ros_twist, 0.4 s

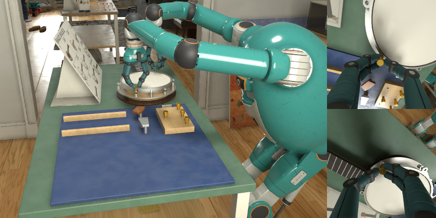R 482 -256 89, -1 0 -100, -70 72 0, 8, tips 0 -13 145, 12 12 146, -12 12 146. L 572 -42 88, -1 0 -100, -94 -35 1, 8, tips 0 13 145, 12 -12 146, -12 -12 146. Base. Camera 601 1279 568, -9 -91 -41, -99 10 0

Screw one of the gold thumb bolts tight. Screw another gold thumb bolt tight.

right_twist: {linear: {x: -0.003, y: -0.001, z: -0.001}, angular: {x: 0.00, y: 0.00, z: -1.82}}
right_gripper: {position: 0.010}
right_thumb: {thumb_x: 0.000, thumb_y: -0.033, thumb_z: 0.013}
right_index: {index_x: 0.000, index_y: 0.022, index_z: 0.006}
right_middle: {middle_x: 0.000, middle_y: 0.021, middle_z: 0.006}
left_twist: {linear: {x: 0.001, y: 0.002, z: -0.001}, angular: {x: 0.00, y: 0.01, z: -1.81}}
left_gripper: {position: 0.010}
left_thumb: {thumb_x: 0.000, thumb_y: 0.028, thumb_z: 0.011}
left_index: {index_x: 0.000, index_y: -0.014, index_z: 0.003}
left_middle: {middle_x: 0.000, middle_y: -0.024, middle_z: 0.008}
cmd_vel: {linear: {x: 0.000, y: 0.000}, angular: {z: 0.000}}
